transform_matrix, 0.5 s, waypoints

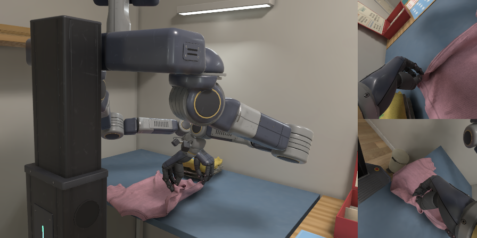R 311 24 82, 4 -10 -99, -27 96 -11, 0, tips 12 49 120, 21 53 125, 3 58 126, -13 50 122, -28 51 109. L 553 66 36, 5 3 -100, -10 99 2, 0, tips 20 -49 121, 29 -58 126, 4 -51 123, -12 -49 122, -27 -51 110. Base. Camera -482 -603 484, 78 61 -16, 62 -78 4
right matrix: -0.961 -0.273 0.040 0.311 -0.276 0.956 -0.101 0.024 -0.010 -0.109 -0.994 0.082; gripper: 0.000; thumb: 0.012 0.049 0.120; index: 0.021 0.053 0.125; middle: 0.003 0.058 0.126; ring: -0.013 0.050 0.122; little: -0.028 0.051 0.109
left matrix: -0.993 -0.104 0.050 0.553 -0.103 0.994 0.030 0.066 -0.053 0.025 -0.998 0.036; gripper: 0.000; thumb: 0.020 -0.049 0.121; index: 0.029 -0.058 0.126; middle: 0.004 -0.051 0.123; ring: -0.012 -0.049 0.122; little: -0.027 -0.051 0.110
base: 0.000 0.000 0.000

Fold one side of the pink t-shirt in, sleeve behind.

right matrix: -0.988 -0.147 0.039 0.305 -0.152 0.968 -0.202 0.068 -0.008 -0.205 -0.979 0.085; thumb: 0.020 0.072 0.107; index: 0.020 0.036 0.116; middle: 0.005 0.045 0.120
left matrix: -0.990 -0.126 0.060 0.551 -0.132 0.986 -0.099 0.083 -0.046 -0.106 -0.993 0.042; thumb: 0.020 -0.072 0.107; index: 0.020 -0.037 0.116; middle: 0.005 -0.045 0.120; little: -0.027 -0.052 0.110
